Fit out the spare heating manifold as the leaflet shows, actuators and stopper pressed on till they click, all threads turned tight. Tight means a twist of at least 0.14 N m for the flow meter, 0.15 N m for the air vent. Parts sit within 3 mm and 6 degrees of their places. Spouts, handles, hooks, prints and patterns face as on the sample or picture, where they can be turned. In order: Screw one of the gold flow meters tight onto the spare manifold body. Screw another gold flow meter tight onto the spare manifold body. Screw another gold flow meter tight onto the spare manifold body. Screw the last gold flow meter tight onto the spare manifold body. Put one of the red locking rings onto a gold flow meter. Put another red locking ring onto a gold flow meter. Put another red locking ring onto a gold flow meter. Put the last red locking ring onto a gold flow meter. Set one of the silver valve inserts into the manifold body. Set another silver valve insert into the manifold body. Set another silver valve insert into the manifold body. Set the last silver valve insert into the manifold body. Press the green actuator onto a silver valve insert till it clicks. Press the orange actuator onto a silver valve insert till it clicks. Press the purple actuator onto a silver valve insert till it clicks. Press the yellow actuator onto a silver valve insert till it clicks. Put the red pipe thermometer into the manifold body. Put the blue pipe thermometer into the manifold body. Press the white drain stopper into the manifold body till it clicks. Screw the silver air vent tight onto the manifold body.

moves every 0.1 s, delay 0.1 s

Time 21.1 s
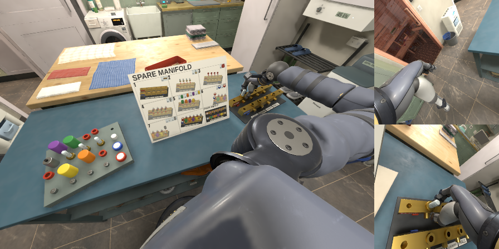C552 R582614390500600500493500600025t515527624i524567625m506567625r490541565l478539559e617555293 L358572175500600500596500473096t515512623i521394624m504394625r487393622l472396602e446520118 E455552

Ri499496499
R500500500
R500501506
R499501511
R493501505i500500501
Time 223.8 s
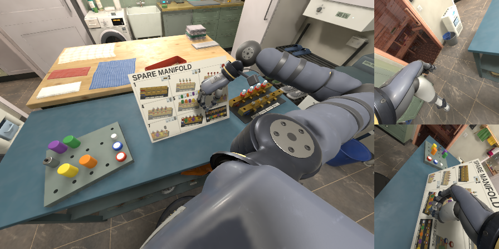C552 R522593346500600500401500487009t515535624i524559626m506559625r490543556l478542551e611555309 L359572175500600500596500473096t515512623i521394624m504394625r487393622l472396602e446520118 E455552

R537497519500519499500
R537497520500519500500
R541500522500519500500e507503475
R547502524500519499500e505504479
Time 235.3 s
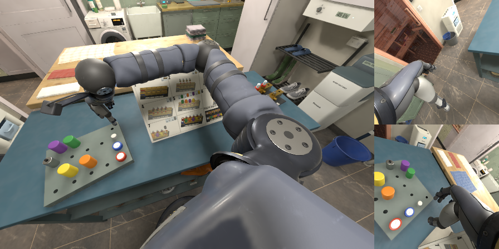C552 R425588323500600500421500561050t515514625i524579626m507580626r490540566l479539559e515547354 L359571175500600500596500473096t515512623i521394624m504394625r488393622l472396602e446520118 E455552

R447516493500511501500
R447517494501511501500
R447517494501510500500
R449517494500509500500e457505467
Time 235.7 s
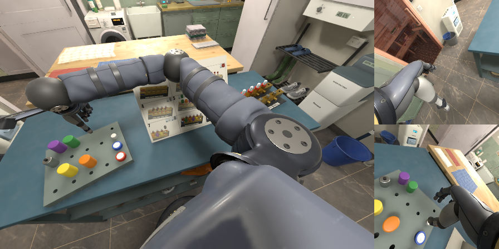C552 R402594320500600500431500573050t515514625i524579626m507580626r490540566l479539559e492550344 L359571175500600500596500473096t515512623i521394624m504394625r488393622l472396602e446520118 E455552

R453517495500509501500
R459515496500508501500
R466515497500506501500
R474514498500505501500
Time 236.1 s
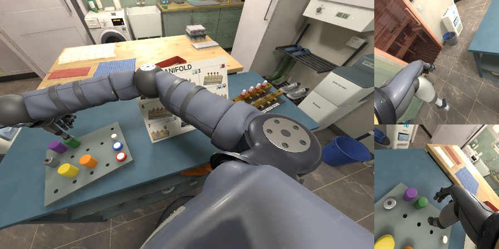C552 R385601317501600500440500580050t515514625i524579626m507580626r490540566l479539559e475553329 L359572175500600500596500473096t515512623i521394624m504394625r487393622l472396602e446520119 E455552

R481514500
R490512501500502500500
R498510501
hold
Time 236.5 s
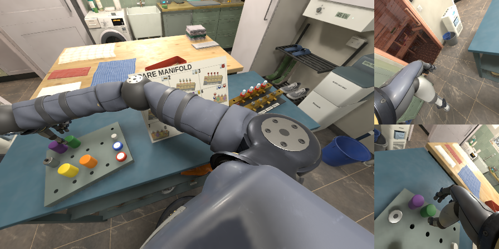C552 R376607317501600500445500583050t515514625i524579626m507580626r490540566l479539559e468556320 L359572175500600500596500473096t515512623i521394624m504394625r487393622l472396602e446520119 E455552

hold
hold
R500500500
R500501500
R500505500
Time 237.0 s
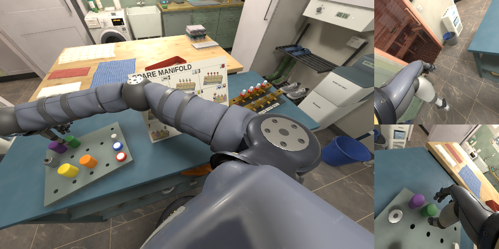C552 R376608317500600500445500583050t515514625i524579626m507580626r490540566l479539559e468557320 L359572175500600500596500473096t515512623i521394624m504394625r488393622l472396602e446520119 E455552

R501509500
R501512500
R501513501t500507500i500495500m500495500
R501511500m500494500
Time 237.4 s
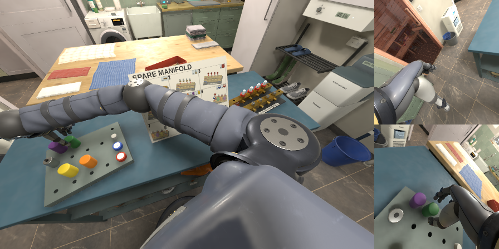C552 R376612317500600500445500583050t515514625i524579626m507580626r490540566l479539559e468559320 L359572175500600500596500473096t515512623i521394624m504394625r487393622l472396602e446520119 E455552

R500508500t500507500i500494500m500494500
R500504500t500505500i500494500m500494500
R500502500t500505500i500494500m500494500
Rt500500499i500499500m500494500
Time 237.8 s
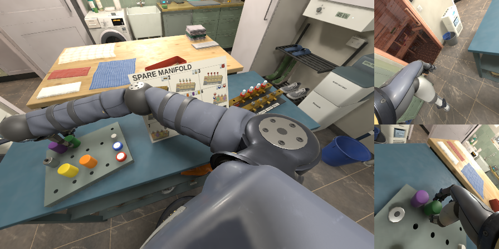C552 R376615317500600500445500583035t515522625i524573626m507572626r490540566l479539559e468561319 L359572175500600500596500473096t515512623i521394624m504394625r488393622l472396602e446520119 E455552

Rt501509498i499496499m499496498
Rt502526493i498488497m499490496r500500497l500500498
Rt504538486i498482495m499485493l501500497
Rm500484493r500500497
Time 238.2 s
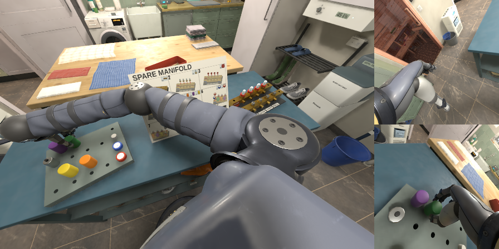C552 R376615317500600500445500583033t515522624i524571625m506569625r490540566l479539559e468561319 L359572175500600500596500473096t515512623i521394624m504394625r487393622l472396602e446520119 E455552

R501494501t504537485i497480494m500482493r500500497l501501498
R503487501t504537485i497479494r500500497l500500498e503491505
R513482502500498501500t504538484i497479493m499481492r500500497l500500498e510488517
R525479503500496500500i497478493r500500497l500500498e520488528
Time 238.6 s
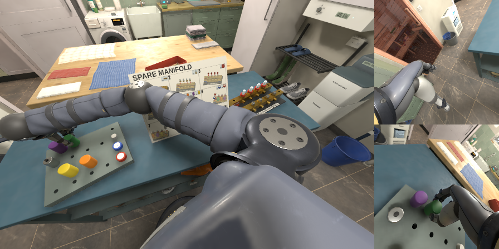C552 R377613317500600500445500583030t515525624i524571626m506569625r490540561l479540556e468560320 L359572175500600500596500473096t515512623i521394624m504394625r487393622l472396602e446520118 E455552

R538478506499495500500t504540482m499480491l500501498e528487536
R546477507499495500500r500501497l500501498e536487539
R550478507500494500500i497477492l500501498
R551478506500494499500
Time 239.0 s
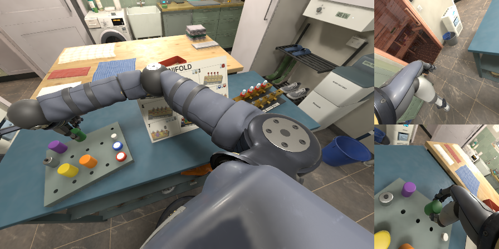C552 R391604319500600500439500580030t515525624i524571625m505569625r490541558l479541553e480554334 L359572175500600500596500473096t515512623i521394624m504394625r488393622l472396602e446520118 E455552

R551479506500494499500m500480492r499501499l500501499
R551480507500493499500
R552481507499493499500
R552481507499494499500r500502499e548489520
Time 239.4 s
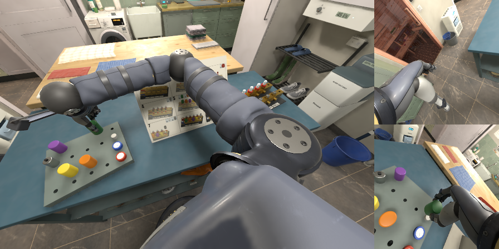C552 R410596321499600501433499574030t515525624i524570625m505569625r490542556l478542551e498550348 L359572175500600500596500473096t515512623i521394624m504394625r488393622l472396602e446520119 E455552

R552480507500494499500
R551480507500493500500
R552482507500493499500
R552481508500493499500
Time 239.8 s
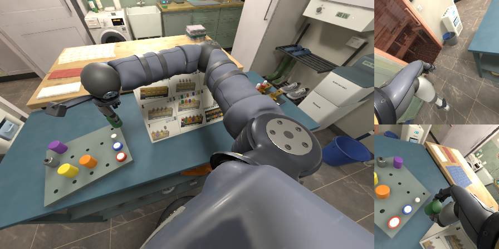C552 R432588324500600500426499568030t515525624i524570625m505569625r490543556l478542551e520547355 L359572175500600500596500473096t515512623i521394624m504394625r488393622l472396602e446520118 E455552

R551482511499493499500
R550484515499493499500
R549485520500493500500e568498490
R548488524500493500500e570501484
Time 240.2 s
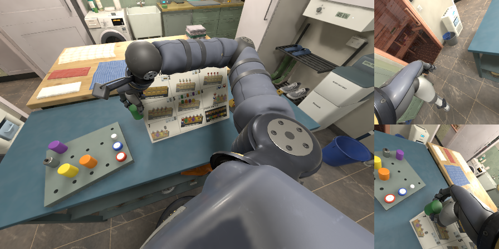C552 R454581328500600500420500560030t515525624i524570625m505569625r490543556l478542551e546546356 L359572175500600500596500473096t515512623i521394624m504394625r487393622l472396602e446520118 E455552

R548491525500494500500e569505478
R549494524500496499500
R549497523
R550500521
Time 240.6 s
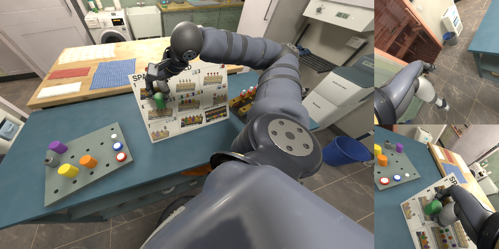C552 R478576340500600500414500552030t515525624i524570625m505569625r490543556l478542551e575548347 L359572175500600500596500473096t515512623i521394624m504394625r487393622l472396602e446520118 E455552

R551502520500502500500
R551503518500504500500e546507456
R552504517500504500500e541508454
R552505516500504500500e534509451
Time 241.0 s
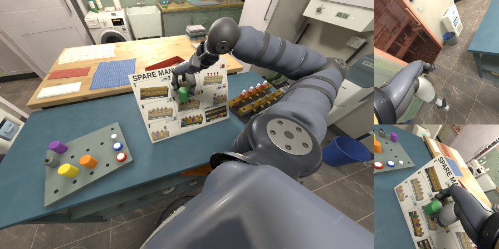C552 R500576348500600500416500554030t515525624i524570625m505569625r490543556l478542551e598550329 L359572175500600500596500473096t515512623i521394624m504394625r487393622l472396602e446520118 E455552

R552507513500505500500e530507450
R552509511500506499500e526509451
R552511512500507499500
R551512513500508500500
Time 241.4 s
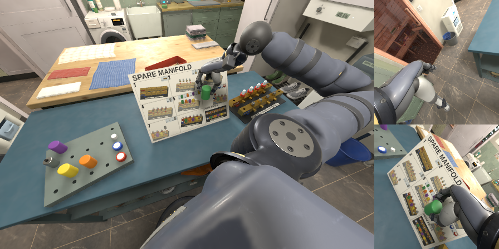C552 R523579354500600500420500560030t515525624i524570625m505569625r490543556l478542551e612554307 L359572175500600500596500473096t515512623i521394624m504394625r487393622l472396602e446520118 E455552

R551513514499508500500
R551513515500508499500e507508467
R551513515500508499500
R550513515500508500500
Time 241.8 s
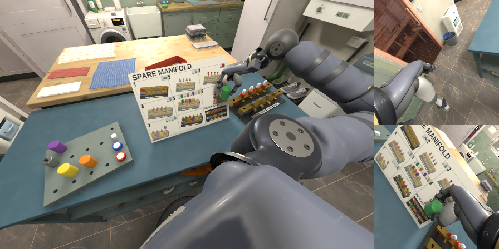C552 R545585360500600500427500569030t515525624i524570625m505569625r490543556l478542551e617557290 L359571175500600500596500473096t515512623i521394624m504394625r488393622l472396602e446520119 E455552

R550514515500507500500
R549514516500507499500e501506486
R547513515500507499500e500509490
R544513514500507500500
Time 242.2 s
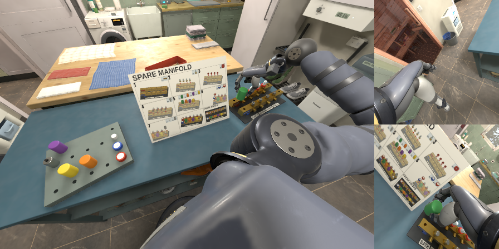C552 R567591367500600500435500576030t515525624i524570625m505569625r490543556l478542551e618559281 L359572175500600500596500473096t515512623i521394624m504394625r487393622l472396602e446520119 E455552

R538513512501506500500
R532512510501505499500
R524512507500504499500
R516512505
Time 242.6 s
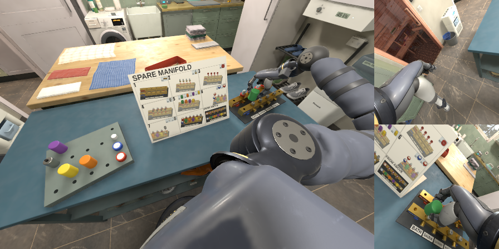C552 R582596372499600500442500581030t515525624i524570625m505569625r490543556l478542551e618562278 L359572175500600500596500473096t515512623i521394624m504394625r488393622l472396602e446520118 E455552

R508510503500501500500
R502509501
R500506500t503540483i497476492
hold
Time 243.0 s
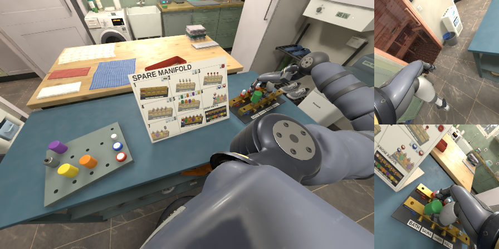C552 R589602374500600500444500583030t515525624i524570625m505569625r490543556l478542551e618563278 L359572175500600500596500473096t515512623i521394624m504394625r487393622l472396602e446520118 E455552

R500500500
hold
hold
R500501500
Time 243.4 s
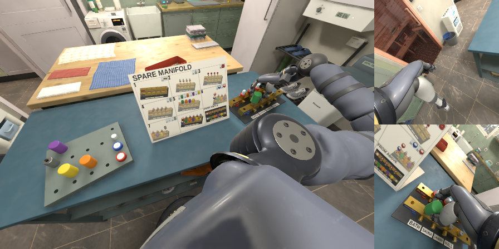C552 R589602374500600500444500583029t512525624i525570625m506569625r490543556l478542551e618563278 L359572175500600500596500473096t515512623i521394624m504394625r488393622l472396602e446520118 E455552

R501502499t507540482i496477492
R501504499
R500505500
R500507500
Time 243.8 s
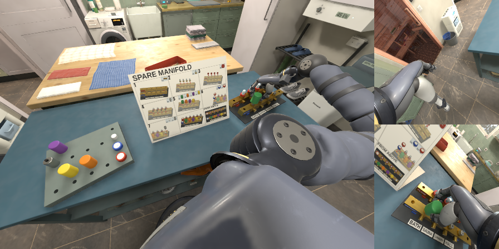C552 R589604374500600500444500583030t513525624i525570625m505569625r490543556l478542551e618563278 L359572175500600500596500473096t515512623i521394624m504394625r488393622l472396602e446520118 E455552

R500509500
R500510500
R500509500
R500507499
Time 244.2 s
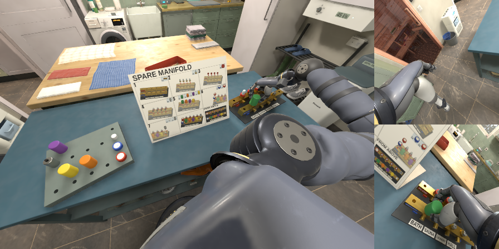C552 R589607374500600500444500583030t513525624i524570625m505569625r490543556l478542551e618564277 L359572175500600500596500473096t515512623i521394624m504394625r488393622l472396602e446520118 E455552

R500505500
hold
hold
hold
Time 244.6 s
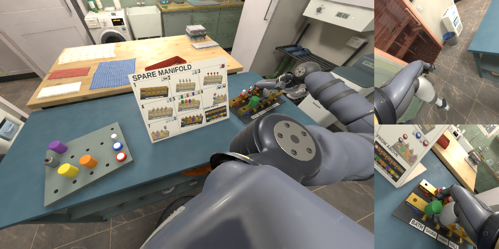C552 R589610374500600500444500583030t513525624i524570625m505569625r490543556l478542551e618565277 L359572175500600500596500473096t515512623i521394624m504394625r488393622l472396602e446520118 E455552

R501503499
R501506499
R501509499t507540483i496476492e499506499
R501512499
R501514499
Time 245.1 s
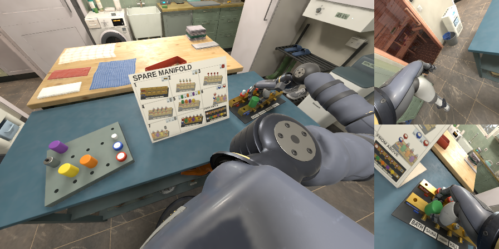C552 R589610374500600501444499583030t513525624i524570625m505569625r490543556l478542551e618566278 L359572175500600500596500473096t515512623i521394624m504394625r487393622l472396602e446520119 E455552

R501517499t507540482i498478493
R502517499
hold
R501511499
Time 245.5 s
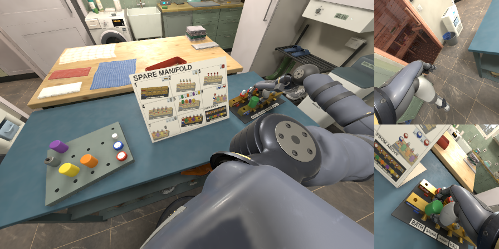C552 R589611375500600502445498583029t512525624i524570625m505569625r490543556l478542551e618566278 L359573175500600500596500473096t515512623i521394624m504394625r488393622l472396602e446520120 E455552

R501505500
R500500500
R500497500
R500496500
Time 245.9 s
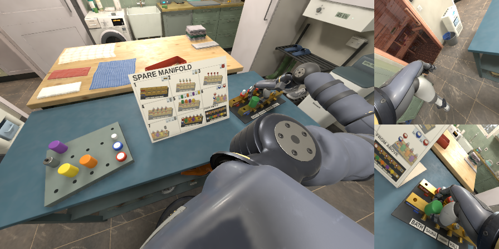C552 R589610374500600500445500583029t513525624i525570625m505569625r490543556l478542551e618565277 L359572175500600500596500473096t515512623i521394624m504394625r487393622l472396602e446520119 E455552

hold
hold
R500499499t502522493i498489497m500490496
R500500499t500501500i500499500m500499500
Rt500499500i500501500m500501500
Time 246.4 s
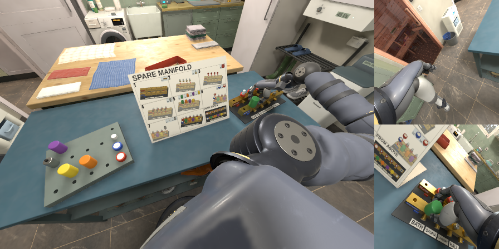C552 R589610374500600500444500583031t513525624i525570625m506570625r490543556l478542551e618565277 L359572175500600500596500473096t515512623i521394624m504394625r488393622l472396602e446520118 E455552

R500498500t500498500i500502500m500502500
R500493500t500497500i500503500m500503500
R498486499t501492500i500507500m500507500r500499502l500499501
R491479496500498500500t501491500i499508500m500508500r500496504l500500503
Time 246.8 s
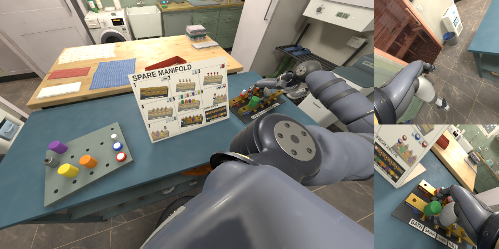C552 R589608374500600500445500583038t513521624i525574626m506573626r490543556l478542551e618565277 L359572175500600500596500473096t515512623i521394624m504394625r487393622l472396602e446520118 E455552

R482474492500496500500t501494500i499504500m500505500r500499505l500499503e501495500
R470472488500493500500t501498500i499501500r500499503l501498506e501495500
R460474483500490500500m501500500r500501504e501494501
R454478481500489500500r500500504l500500503e500496505
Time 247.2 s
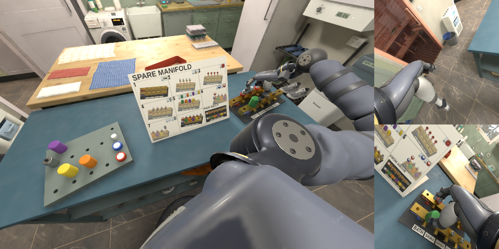C552 R579596370500600500438500579051t514514624i524579626m506579626r490541561l478540556e618562277 L359572175500600500596500473096t515512623i521394624m504394625r487393622l472396602e446520118 E455552

R451482481499489500500l500500502
R450485481499488500500r500500502
R450487481500488500500t500501500
R449490483500488501500r500499501e497498523
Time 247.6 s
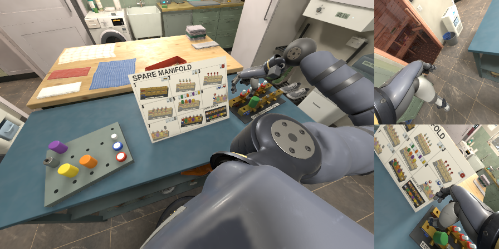C552 R561590362501600500427501568051t515514624i524579626m507579626r490541564l478539559e618559281 L359572175500600500596500473096t515512623i521394624m504394625r488393622l472396602e446520119 E455552

R448493484500487501500r500499501
R447495485500487501500
R447496486499487500500
R447496486499487500500e488493543
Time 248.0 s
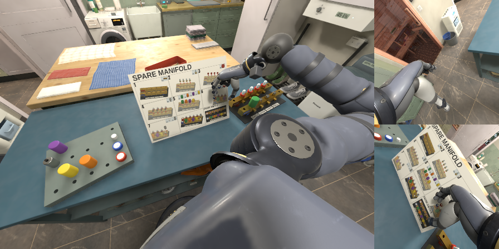C552 R535586354500600500414500551050t515514624i524579626m507579626r490540566l478539559e617557292 L359572175500600500596500473096t515512623i521394624m504394625r488393622l472396602e446520118 E455552

R446496486500488501500e483496546
R447496485500489501500
R447496485500489501500
R447496484500490500500
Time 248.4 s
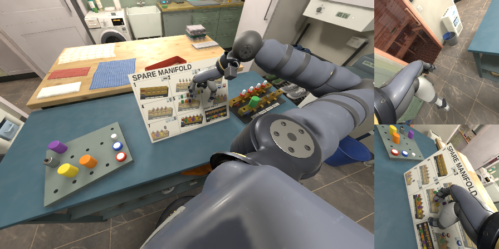C552 R512584348500600500406500535050t515514624i524579626m507579626r490540566l478539559e610554312 L359572175500600500596500473096t515512623i521394624m504394625r487393622l472396602e446520118 E455552

R448496483500491500500
R448497482500493501500
R449499480500496501500
R450502478
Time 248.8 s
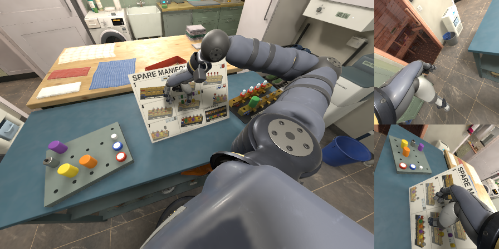C552 R492583341500600500403500524050t515514624i524579626m507579626r490540566l478539559e594550333 L359572175500600500596500473096t515512623i521394624m504394625r488393622l472396602e446520118 E455552

R450504477500501500500e446492536
R451507475500504500500
R452509475500506501500
R453512474500507501500
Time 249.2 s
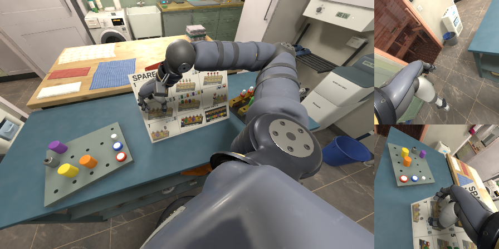C552 R468585330501600500404501526050t515514624i524579626m507579626r490540566l478539559e570547350 L359572175500600500596500473096t515512623i521394624m504394625r487393622l472396602e446520118 E455552

R453513474500508500500
R453513473500508500500
R453513473500508501500e430498502
R454513473500508501500e431500495
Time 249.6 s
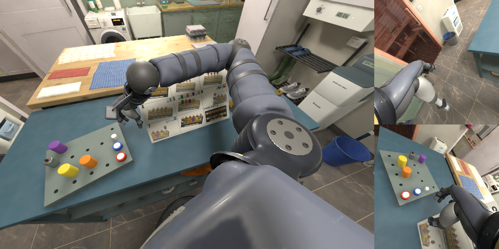C552 R447590318501600500407501537050t515514624i524579626m507579626r490540566l478539559e540547357 L359572175500600500596500473096t515512623i521394624m504394625r488393622l472396602e446520118 E455552

R454513473501508501500e434503491
R454514473500508500500
R454514474500508500500
R456514475500507500500
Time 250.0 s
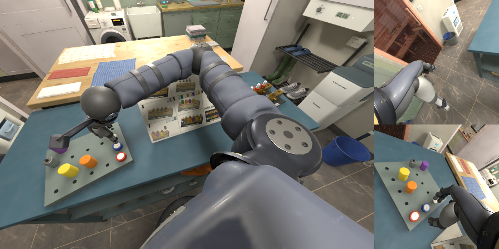C552 R427597307501600500412501548050t515514624i524579626m507579626r490540566l478539559e511548353 L359572175500600500596500473096t515512623i521394624m504394625r488393622l472396602e446520118 E455552

R460514476500506501500
R465513480500506501500e461505477
R471513483500505501500
R478512487501504501500
